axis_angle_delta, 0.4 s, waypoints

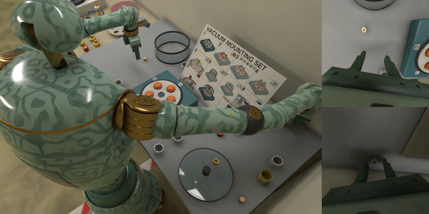R 494 -692 27, 20 -3 -98, 13 99 -1, 40. L 532 76 115, 1 -1 -100, -69 -72 0, 54. Base. Camera -178 -450 842, 51 29 -81, 43 -90 -6

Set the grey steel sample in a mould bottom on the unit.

right position: 0.0 -0.1 -0.8; rotation: -0.95 -0.09 -0.29 0.1
left position: 0.0 0.0 0.0
base: 0.0 0.0 0.0
